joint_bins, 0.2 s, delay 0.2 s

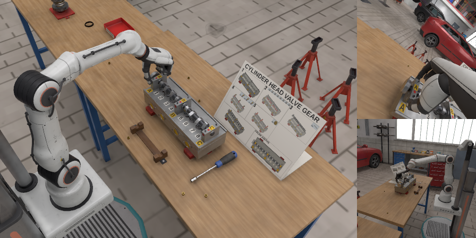R joints -16 1 106 -32 46 20, 628 130 159, 1 -1 -100, 100 -9 1, 46, tips 21 20 177, 21 112 179, 9 64 90, -14 61 80, -31 60 73. Torso joints 377. Base. Camera -43 -783 1178, 43 49 -76, 75 -66 0

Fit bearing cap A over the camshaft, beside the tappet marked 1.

128 128 128 128 128 128 175 129 123 127 128 131 127 128 127 131 128 127 132 128 128 129 128 128 128 128
